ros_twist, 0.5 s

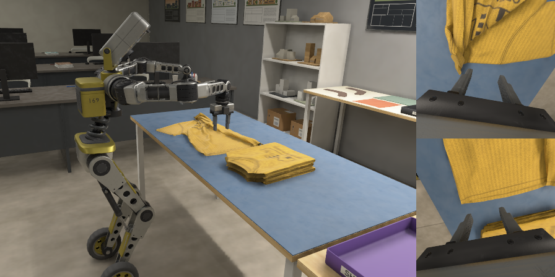R 494 -310 142, 0 0 -100, 100 0 0, 59. L 570 265 142, 0 0 -100, -100 0 0, 58. Base. Camera -357 -1731 646, 45 83 -32, 88 -47 3

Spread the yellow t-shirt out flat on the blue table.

right_twist: {linear: {x: 0.008, y: 0.013, z: -0.064}, angular: {x: 0.00, y: 0.00, z: -0.05}}
right_gripper: {position: 0.059}
left_twist: {linear: {x: 0.006, y: -0.005, z: -0.063}, angular: {x: 0.00, y: 0.00, z: -0.11}}
left_gripper: {position: 0.058}
cmd_vel: {linear: {x: 0.000, y: 0.000}, angular: {z: 0.000}}
